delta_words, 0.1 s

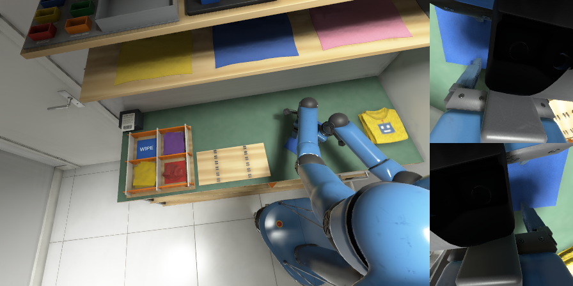R 422 1015 419, -8 99 7, 63 0 78, 82. L 351 1015 476, 8 99 -7, -63 0 -77, 85. Base. Camera 1044, -10 92 38, 99 11 0

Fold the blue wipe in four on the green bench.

R down 12 tipaway 0 L right 3 down 12 tipaway 0 B500500500
